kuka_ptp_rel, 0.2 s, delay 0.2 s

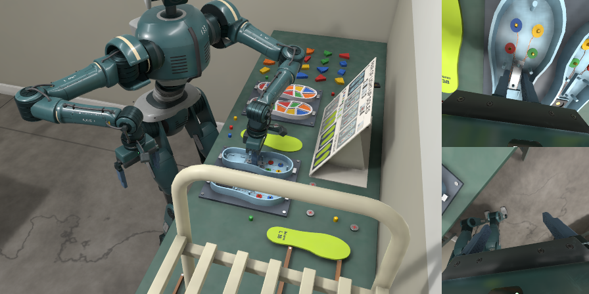R joints 83 93 -84 128 90 -89 36, 307 -383 973, -1 0 -100, -2 -100 0, 110. L joints 78 12 -93 87 79 -84 102, 445 -6 874, 0 0 -100, 46 -89 0, 25. Torso joints 411. Base. Camera 1149 -818 1850, -56 51 -65, 69 72 -2

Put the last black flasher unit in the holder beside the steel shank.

R: PTP_REL {A1 0.01, A2 -0.04, A3 0.01, A4 0.01, A5 -0.01, A6 -0.03, A7 0.06}
L: PTP_REL {A1 1.23, A2 6.96, A3 0.55, A4 8.72, A5 -0.63, A6 -1.54, A7 2.87}
